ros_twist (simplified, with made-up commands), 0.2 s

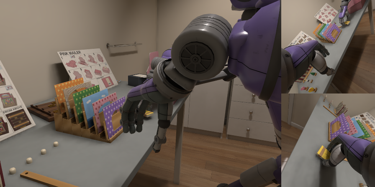R 476 -49 829, 10 -3 -99, 33 95 0, 35, tips 15 21 124, 21 72 125, 4 71 126, -12 65 121. L 303 387 952, 14 0 -99, -81 58 -12, 58, tips 15 -11 125, 21 -83 125, 4 -83 125, -12 -84 122. Base. Camera 172 740 1146, 37 -89 -27, -92 -38 0

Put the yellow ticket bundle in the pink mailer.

right_twist: {linear: {x: 0.000, y: -0.001, z: 0.159}, angular: {x: 0.00, y: 0.00, z: 0.00}}
right_gripper: {position: 0.021}
right_thumb: {thumb_x: 0.000, thumb_y: 0.000, thumb_z: 0.000}
right_index: {index_x: 0.000, index_y: 0.000, index_z: 0.000}
right_middle: {middle_x: 0.000, middle_y: 0.000, middle_z: 0.000}
right_ring: {ring_x: 0.000, ring_y: 0.000, ring_z: 0.000}
left_twist: {linear: {x: 0.000, y: 0.000, z: 0.000}, angular: {x: 0.00, y: 0.00, z: 0.00}}
left_gripper: {position: 0.057}
left_thumb: {thumb_x: 0.000, thumb_y: 0.000, thumb_z: 0.000}
left_index: {index_x: 0.000, index_y: 0.000, index_z: 0.000}
left_middle: {middle_x: 0.000, middle_y: 0.000, middle_z: 0.000}
left_ring: {ring_x: 0.000, ring_y: 0.000, ring_z: 0.000}
cmd_vel: {linear: {x: 0.000, y: 0.000}, angular: {z: 0.00}}
